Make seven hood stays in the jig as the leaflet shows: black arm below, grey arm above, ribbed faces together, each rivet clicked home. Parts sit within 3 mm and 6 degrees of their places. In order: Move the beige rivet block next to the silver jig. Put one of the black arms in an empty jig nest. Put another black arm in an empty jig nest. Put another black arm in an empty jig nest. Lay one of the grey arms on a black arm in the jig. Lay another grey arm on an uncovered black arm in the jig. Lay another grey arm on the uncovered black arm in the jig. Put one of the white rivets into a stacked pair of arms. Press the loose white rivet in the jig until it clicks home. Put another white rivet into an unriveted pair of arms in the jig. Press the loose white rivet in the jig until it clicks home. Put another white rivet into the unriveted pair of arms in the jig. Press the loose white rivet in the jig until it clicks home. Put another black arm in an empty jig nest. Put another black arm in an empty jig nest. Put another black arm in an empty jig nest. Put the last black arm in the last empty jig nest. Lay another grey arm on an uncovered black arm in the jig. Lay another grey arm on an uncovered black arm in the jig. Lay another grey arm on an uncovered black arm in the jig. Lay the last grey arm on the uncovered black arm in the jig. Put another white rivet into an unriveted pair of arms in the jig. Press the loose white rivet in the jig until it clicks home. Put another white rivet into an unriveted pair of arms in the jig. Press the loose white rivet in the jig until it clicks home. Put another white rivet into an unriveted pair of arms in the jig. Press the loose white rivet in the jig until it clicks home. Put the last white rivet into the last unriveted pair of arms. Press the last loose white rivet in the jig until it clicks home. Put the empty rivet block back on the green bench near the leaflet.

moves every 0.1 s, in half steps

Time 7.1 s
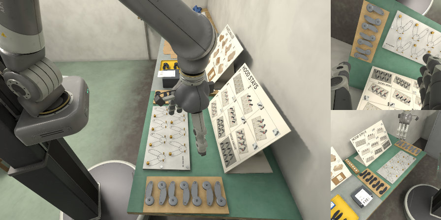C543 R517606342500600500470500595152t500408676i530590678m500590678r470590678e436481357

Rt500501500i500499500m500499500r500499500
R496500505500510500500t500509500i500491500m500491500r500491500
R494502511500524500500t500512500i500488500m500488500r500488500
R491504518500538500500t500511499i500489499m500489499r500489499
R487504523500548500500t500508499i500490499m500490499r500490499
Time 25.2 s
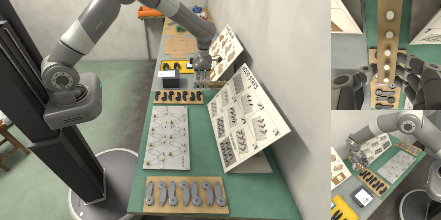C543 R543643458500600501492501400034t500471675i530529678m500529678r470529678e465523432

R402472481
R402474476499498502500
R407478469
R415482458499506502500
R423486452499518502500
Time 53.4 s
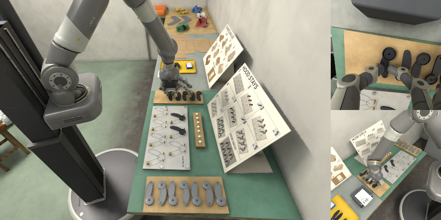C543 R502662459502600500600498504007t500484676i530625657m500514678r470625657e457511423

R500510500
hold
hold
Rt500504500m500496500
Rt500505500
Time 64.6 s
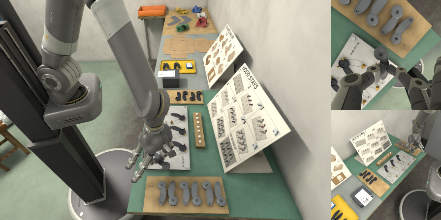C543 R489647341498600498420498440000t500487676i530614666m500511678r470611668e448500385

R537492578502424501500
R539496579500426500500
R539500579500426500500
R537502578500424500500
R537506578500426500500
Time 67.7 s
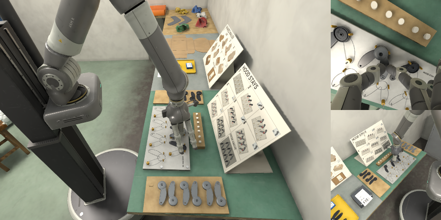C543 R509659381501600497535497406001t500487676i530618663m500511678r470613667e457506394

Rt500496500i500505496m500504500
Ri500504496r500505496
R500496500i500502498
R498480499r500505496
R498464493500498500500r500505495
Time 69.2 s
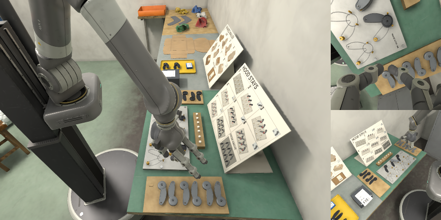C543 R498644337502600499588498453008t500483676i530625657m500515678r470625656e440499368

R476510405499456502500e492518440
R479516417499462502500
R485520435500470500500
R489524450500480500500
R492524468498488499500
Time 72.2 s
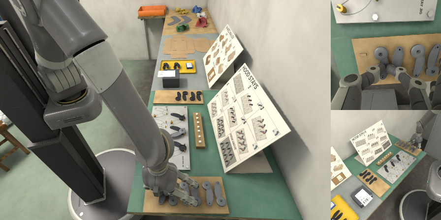C543 R492662314502600500599498486000t500487676i530616664m500510678r470615665e445512347

R500496500
R502482501i500497502r500499500
R502466507500502500500r500499500
R507458521500512500500
R511460537500522500500i500497501r500499501
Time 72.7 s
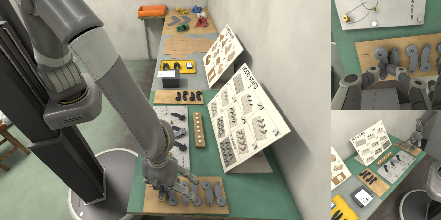C543 R493655317503600500598497480000t500487676i530612667m500510678r470610667e443508351

R517466552500534500500
R521474563500546500500
R527482575500554500500
R531488586500562500500
R532494589500564500500
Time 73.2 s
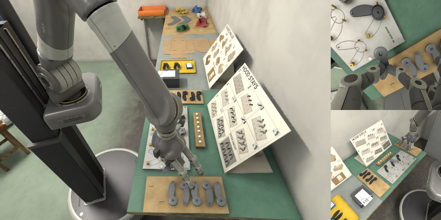C543 R500649337503600498576497435000t500487676i530610667m500510678r470610668e446502368

R531498586500562500500
R526506577500556500500
R523512564500546500500
R519518551500534500500
R515522540500526500500
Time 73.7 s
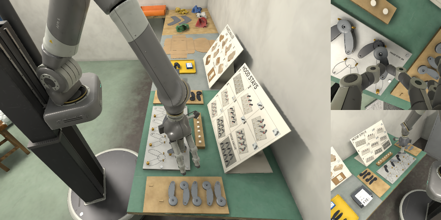C543 R507652355501600497540496408000t500487676i530610667m500510678r470610668e452503382

R509524525500514500500
R504524511500504500500
R502514501
R500506500501500498500
R499500502
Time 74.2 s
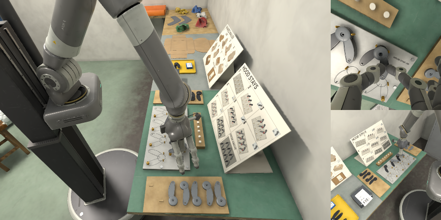C543 R508656357501600497536497407000t500487676i530610667m500510678r470610668e456505384

hold
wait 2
R500502500
R500506500
R500508500
R501508498500502500500
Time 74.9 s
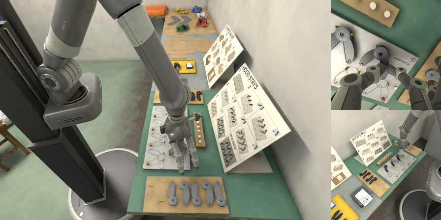C543 R507657357501600497536497407000t500487676i530610667m500510678r470610668e457506383

R501508498
R500508500
R499508502
R500506500
hold
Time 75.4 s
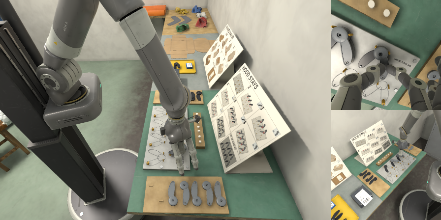C543 R507659357501600497535497406000t500487676i530610667m500510678r470610668e458507383

hold
hold
Ri500502500m500497499r500501499
Rt500500499i500506497m500500499r500507495
Rt500497500i500510493m500503500r500512491
Rt500496500i500511491m500504500r500512491
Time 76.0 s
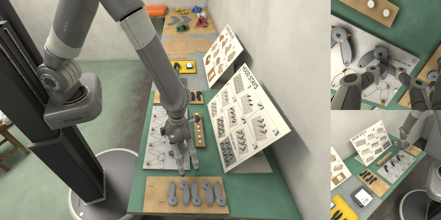C543 R507659357501600497535497406001t500487676i530616664m500511678r470617663e458507383

Rr500508493
hold
R498490499i500502498
R498470496500498500500
R495458483500490500500
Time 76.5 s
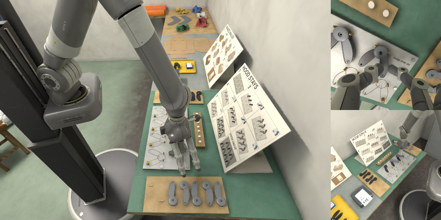C543 R507658357501600497535497406008t500483676i530624657m500514678r470624657e456505383

R493458467500476500500
R491464447502462501500
R489472430502450501500
R487480416500440500500
R485486406499430502500
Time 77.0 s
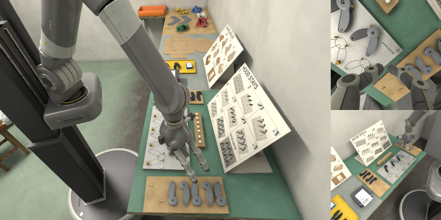C543 R505648344502600498565497424008t500483676i530624657m500514678r470625657e448502373

R483492405500428503500
R484500414502434501500
R486508428502444501500
R489514443500456500500e490518449
R494518457500470500500
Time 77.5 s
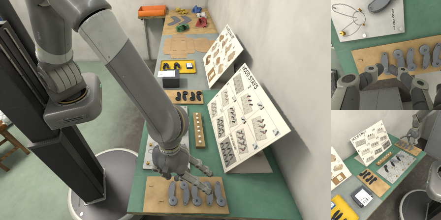C543 R501648319502600500598498478008t500483676i530624657m500514678r470625657e444506356

R495522471500484500500
R498518486498494499500
R499508494498498499500
hold
hold
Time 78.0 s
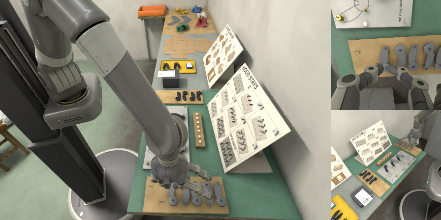C543 R500652315502600500599498487008t500483676i530624657m500514678r470625657e445509352

hold
R499520504
R498540503
R499544502
R500532500
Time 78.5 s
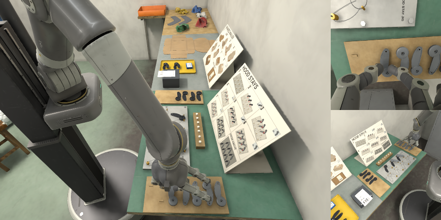C543 R500657315502600500599498486008t500483676i530624657m500515678r470625657e448512350

R499522502
R500516500
R500510500
hold
hold
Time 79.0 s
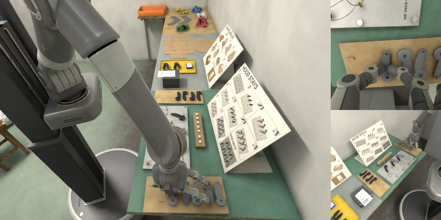C543 R500662315502600500599498486008t500483676i530624657m500515678r470625657e450514349

Rt500505500m500495500
hold
Rt500505500m500495500
Rt500505500m500495500
Rt500503499i500498502m500495498r500498502
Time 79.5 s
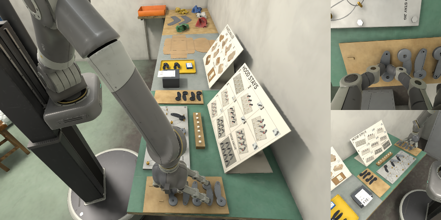C543 R500662315502600500599498486000t500487676i530624657m500511679r470625657e449514349

Ri500494505r500496504
Ri500493506r500495505
Rt500503498i500492506r500493506
Ri500493505r500493506
Ri500494505r500495504
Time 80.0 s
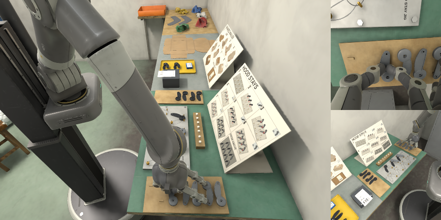C543 R500662315502600500599498486000t500487676i530615664m500510679r470617663e449514349

hold
R499488502i500497502r500500499
R499468504i500499500r500500499
R502454517500494500500r500498501
R504450537500480500500i500499500r500496503
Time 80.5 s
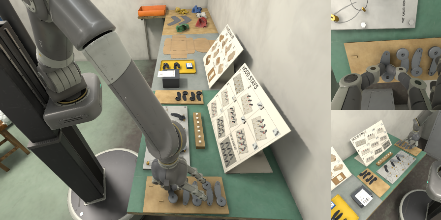C543 R500656317502600500599498488000t500487676i530611667m500510679r470614665e447510352

R507456559500466500500
R509464576499454502500
R512470588499442502500
R511476598502434501500
R512482604502428501500
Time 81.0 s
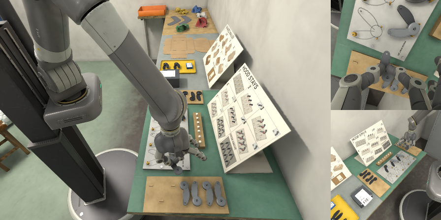C543 R503646339502600500593498536000t500487676i530610668m500510679r470611668e441502361

R512486607502426501500
R512490607503426500500
R512494607503426500500
R511500606502426501500
R512502607500426500500
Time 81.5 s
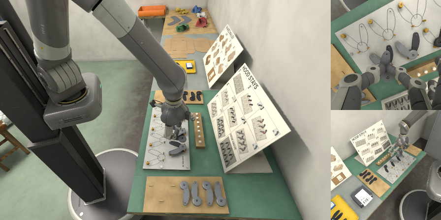C543 R506644368501600502546498589000t500487676i530610668m500510679r470611668e441500368

R512506607503426500500
R512512607503428500500
R513516597503434500500e533518506
R512520588503442500500e537522504
R508526573501454498500e538522507
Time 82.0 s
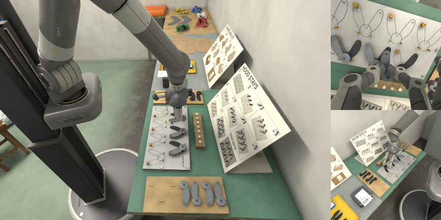C543 R508647394499600503487497599000t500487676i530610668m500510679r470611668e449503372

R506530556501466498500
R505532539500480500500
R502532520500492500500
R499524507
R499510502
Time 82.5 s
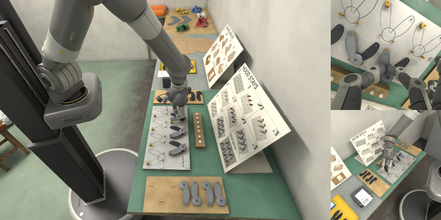C543 R510656406498600503464497593000t500487676i530610668m500510679r470611668e458509374

hold
hold
R500502500
R499506502
R499508502
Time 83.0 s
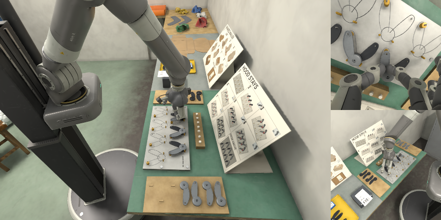C543 R510657406499600503464497593000t500487676i530610668m500510679r470611668e458509374

R500508500
R500508500
R500508500
R500508500
R500506500
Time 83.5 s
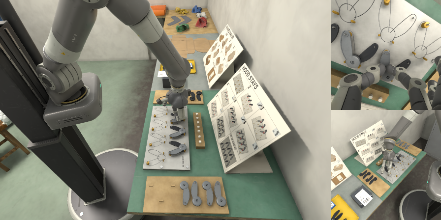C543 R510659406499600503464497593000t500487676i530610668m500510679r470611668e460510374

hold
R500500500
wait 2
Rt500502499i500502499m500496498r500501499
Rt500500499i500507496m500499499r500506495
Rt500497500i500513491m500503500r500512491
Rt500496500i500512491m500504500r500512491
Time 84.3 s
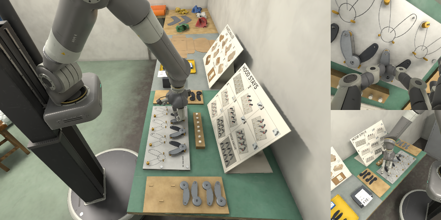C543 R510659406499600503464497593001t500486676i530617663m500511678r470616663e460510374

Rm500504500
Rt500498500r500504497
R500490500
R503472500500498500500
R510462503500488500500
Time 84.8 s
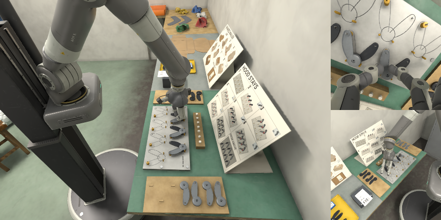C543 R510657406499600503464497593008t500483676i530624657m500515678r470624658e458509374

R522466505500476500500
R534474509500462500500t500494500m500506500
R541480512500450500500
R548484513500438500500
R557490515498426499500t500498500
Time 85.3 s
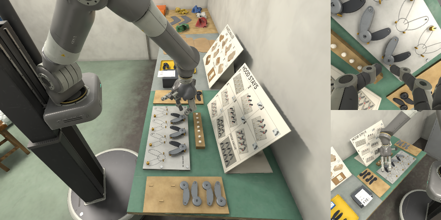C543 R519649409498600502429497571018t500478676i530624657m500520678r470624658e460511371

R559496516498424499500
R556500516498428499500
R548504513501438498500
R538508510501452498500
R528514507500466497500
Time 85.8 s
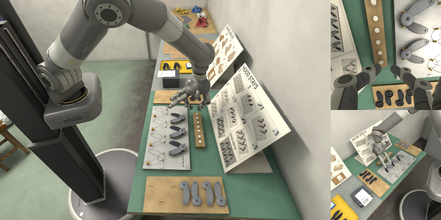C543 R533650412497600501401497515020t500478676i530624657m500520678r470624658e469521369

R521518506500478497500
R512516504500488500500
R504508501
hold
hold
